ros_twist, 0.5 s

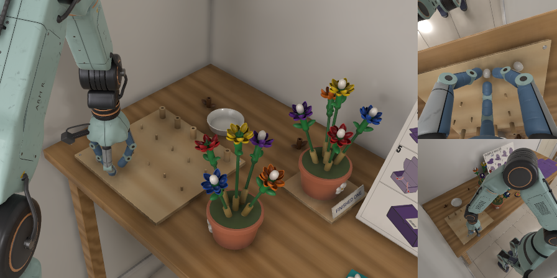R 338 245 817, 1 1 -100, 71 70 1, 21, tips 0 -18 146, 16 9 147, -16 9 147. Base. Camera -164 -547 1658, 55 54 -64, 71 -71 2

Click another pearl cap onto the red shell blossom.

twist: {linear: {x: 0.000, y: -0.002, z: -0.011}, angular: {x: 0.00, y: 0.00, z: 0.00}}
gripper: {position: 0.000}
thumb: {thumb_x: 0.000, thumb_y: 0.013, thumb_z: 0.000}
index: {index_x: -0.011, index_y: -0.007, index_z: 0.000}
middle: {middle_x: 0.015, middle_y: -0.007, middle_z: 0.001}
cmd_vel: {linear: {x: 0.000, y: 0.000}, angular: {z: 0.000}}
